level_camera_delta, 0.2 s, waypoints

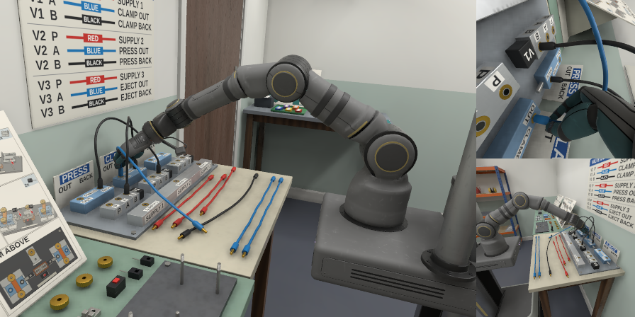R -294 335 894, -51 76 40, -62 0 -79, 0, tips 11 36 103, 13 50 105, 6 37 55. Base. Camera 402, 2 31 95, 100 -7 0

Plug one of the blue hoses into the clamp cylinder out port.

R501509500500500498500t503516492i503484494m500500499 B500500500
